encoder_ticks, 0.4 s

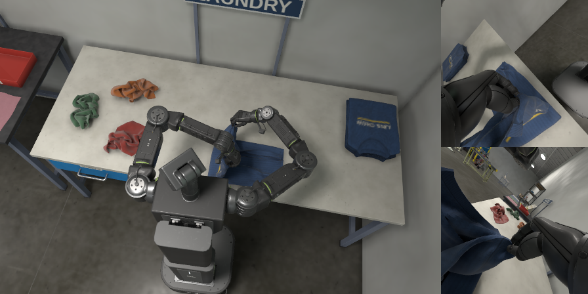R joints 81 54 -87 91 136 -54 -69, 520 -135 1017, 2 35 -94, 5 94 35, 0, tips 14 36 103, 16 50 106, 3 49 106, -10 42 103, -23 43 92. L joints 95 2 -91 110 89 -71 15, 306 -124 1016, 2 34 -94, 5 94 34, 0, tips 15 -39 102, 18 -50 106, 4 -48 105, -10 -43 102, -24 -45 92. Torso joints 744. Base. Camera -343 -137 2467, 45 4 -89, 12 -99 2
2971,2657,1059,3085,3600,1430,1267,0,14,36,103,16,50,106,3,49,106,-10,42,103,-23,43,92,3125,2076,1008,3303,3062,1243,2223,0,15,-39,102,18,-50,106,4,-48,105,-10,-43,102,-24,-45,92,744,0,0,2048

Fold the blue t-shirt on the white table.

2984,2626,1041,3095,3580,1474,1306,0,16,52,96,16,35,100,4,42,103,-10,42,102,-23,43,92,3122,2134,1010,3350,3070,1238,2204,0,15,-52,95,17,-37,101,4,-43,103,-10,-44,102,-24,-46,92,744,-4,-25,2057
